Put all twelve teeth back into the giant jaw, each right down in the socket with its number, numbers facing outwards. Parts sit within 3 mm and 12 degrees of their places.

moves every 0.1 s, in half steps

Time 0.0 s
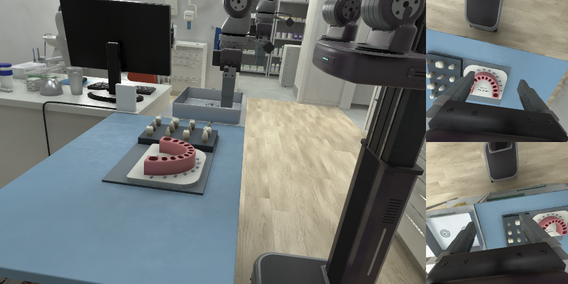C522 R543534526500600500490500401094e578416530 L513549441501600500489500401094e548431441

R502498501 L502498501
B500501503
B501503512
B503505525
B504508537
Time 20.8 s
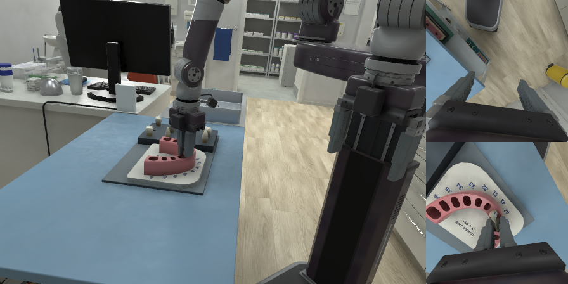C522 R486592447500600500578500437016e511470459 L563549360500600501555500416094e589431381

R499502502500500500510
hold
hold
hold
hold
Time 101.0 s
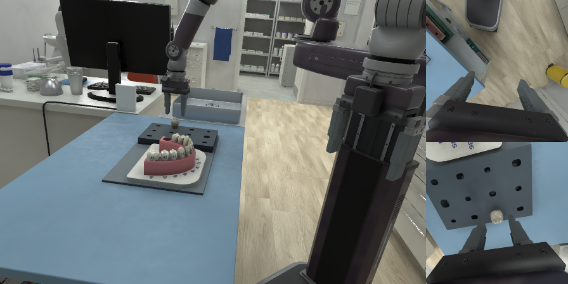C522 R471588525500600500401500514049e507471514 L562549360501600501555500416094e589431381

R503538499
R503534499
R502524501
R503512499
R503502499
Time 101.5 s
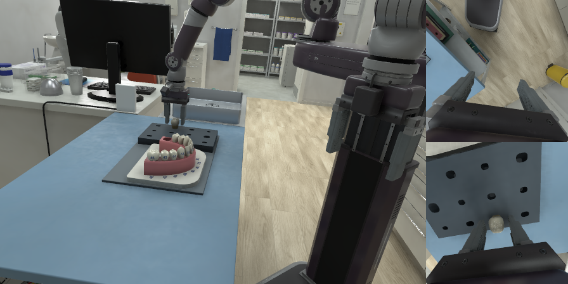C522 R471596524500600500401500514049e506479514 L562549360501600501555500416094e589431381

hold
R502498501500500500460
R502498501500502500460
R503498499500500500460
R503496499499500502490
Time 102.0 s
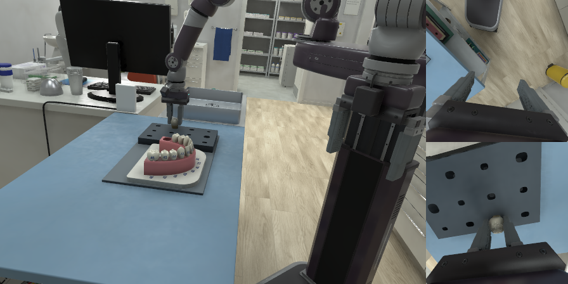C522 R471597524500600500401500515029e506479514 L562549360501600501555500416094e589431381

R503496499499500502490
R502498501500500500490
hold
hold
hold
hold
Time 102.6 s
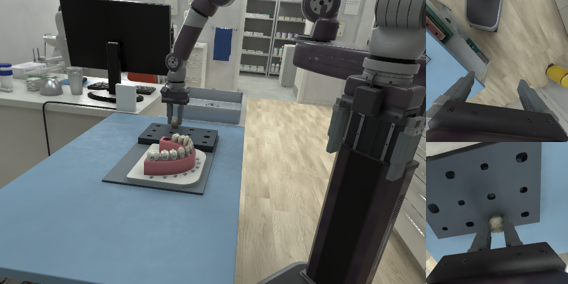C522 R471597524500600500401500515029e506479514 L562549360501600501555500416094e589431381

R503470499
R503444499500496500500
R503438497500482500500
R505446493500470500500
R503452486500464500500
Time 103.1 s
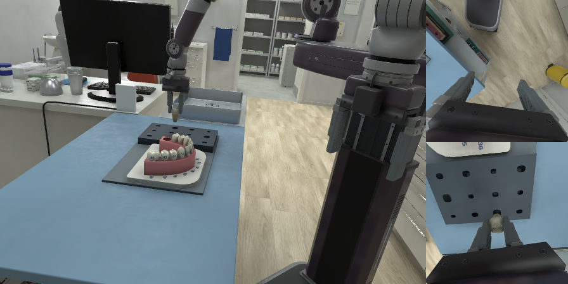C522 R471585524499600500400499502029e508468514 L562549360501600501555500416094e589431381

R503460480500464500500
R503468473500464500500
R503472469501464498500
R501478462500464500500
R501486456498462499500
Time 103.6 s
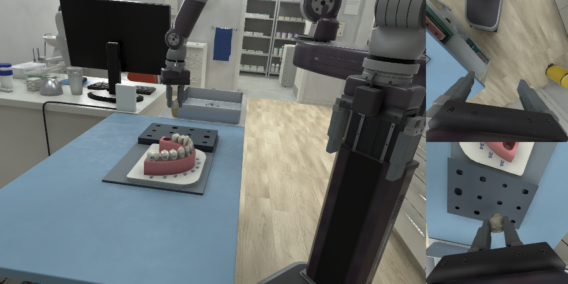C522 R471577515500600501406500465029e509461508 L562549360501600501555500416094e589431381

R502492452498462499500
R502494448500464500500
R501496443500464500500
R501498443500464500500
R501498443500464500500
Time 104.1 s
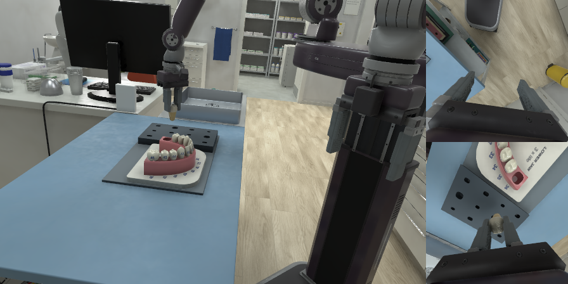C522 R470576502500600501422501437029e508460499 L562549360501600501555500416094e589431381

R500498445498464499500
R500498445497464501500
R500498445499464502500
R500496445500464500500
R500498445498464499500
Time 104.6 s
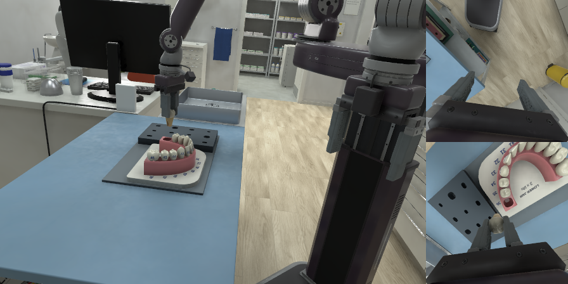C522 R470576487500600501448501415029e508460489 L562549360501600501555500416094e589431381

R502500448498466499500
R502504454500468500500
R503512469500476500500
R502516484499484502500
R502512494
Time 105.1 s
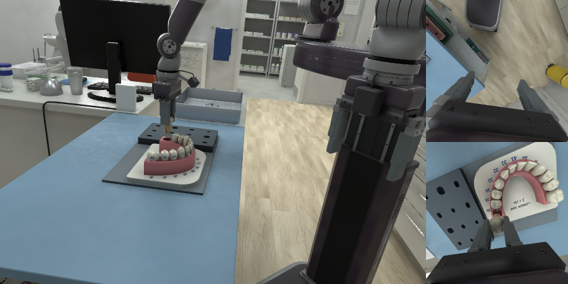C522 R469579476500600501472501404029e508463482 L562549360501600501555500416094e590431381

R502508501
hold
hold
hold
R502510501
R500524500
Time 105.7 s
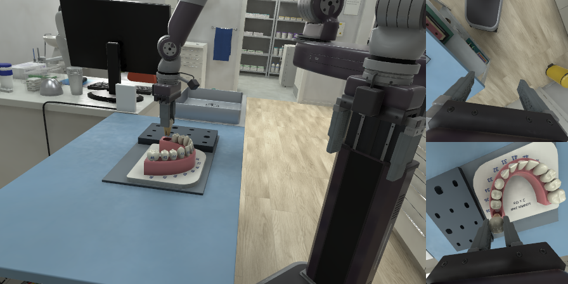C522 R469581476500600501472500404029e507465482 L562549360501600501555500416094e590431381

R500532500
R502534501
R502530501
R502526501
R502518501
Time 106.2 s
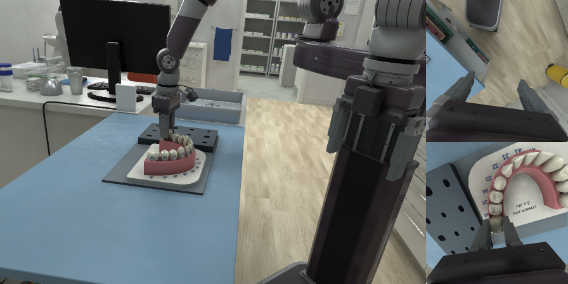C522 R469590476500600501472500404029e506473482 L562549360501600501555500416094e590431381

R502512501
R502506501500500500500
hold
hold
R501500503500500500510
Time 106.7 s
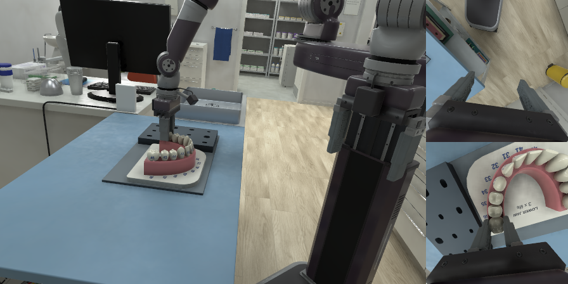C522 R469592476500600500472500404029e506475482 L563549360501600501555500416094e589431381

hold
hold
hold
R504484499
R504462499
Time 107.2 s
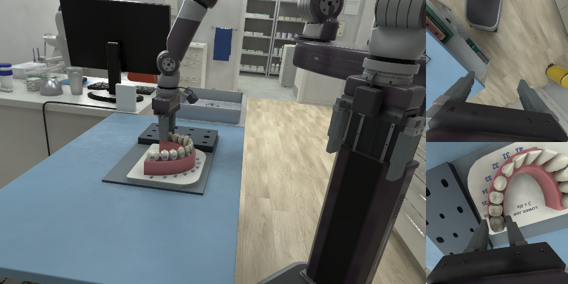C522 R469591476500600500472500404039e506474482 L562549360501600501555500416094e590431381

R504438501500500500503
R506418502
R513410507500500500513
R526410516
R540418525501500498523
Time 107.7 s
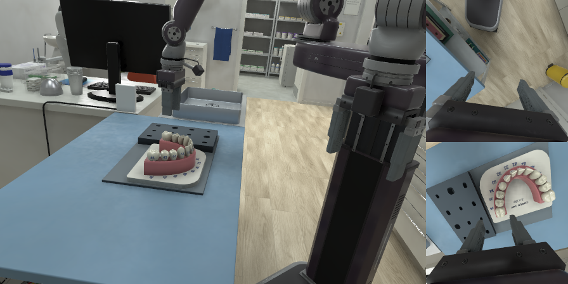C522 R473568478499600500472500404069e511455484 L562549360501600501555500416094e589431381

R550426533
R552440533501500498514
R545454529
R533468520
R519480513
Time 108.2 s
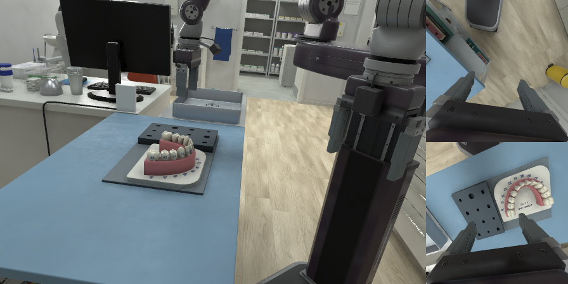C522 R483555485499600500472500404092e521439488 L563549360501600501555500416094e589431381

R509488505
hold
hold
hold
hold
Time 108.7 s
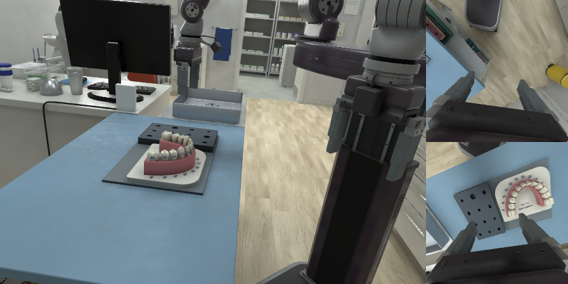C522 R484555486500600500472500404092e521438489 L562549360501600501555500416094e589431381

hold
hold
hold
hold
hold
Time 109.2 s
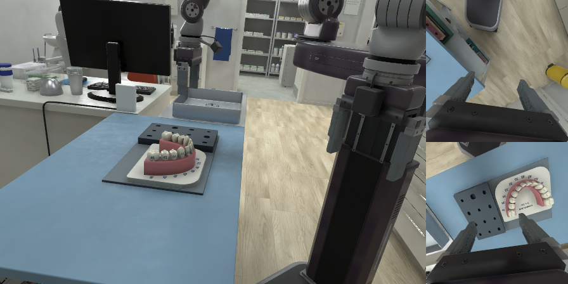C522 R484555486500600500472500404092e521438489 L562549360501600501555500416094e589431381

done
